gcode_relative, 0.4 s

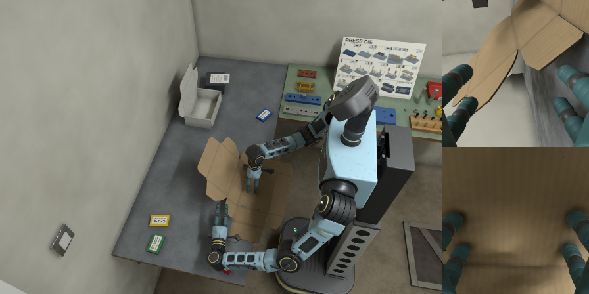R 393 -68 16, 1 0 -100, 0 100 0, 98, tips 18 -57 131, 19 57 131, -19 57 131, -19 -57 131. L 497 156 71, 16 -98 -7, 10 8 -99, 79, tips 19 48 131, 19 -48 131, -19 -47 131, -19 48 131. Base. Camera 249 813 1462, 19 -58 -79, -97 -24 -6

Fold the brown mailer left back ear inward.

T1 G91 G1 X-0.3 Y0.0 Z0.0 A0.0 B0.0 C0.0 S97.8
T2 G91 G1 X-45.0 Y-39.3 Z24.8 A0.3 B3.5 C3.4 S79.8
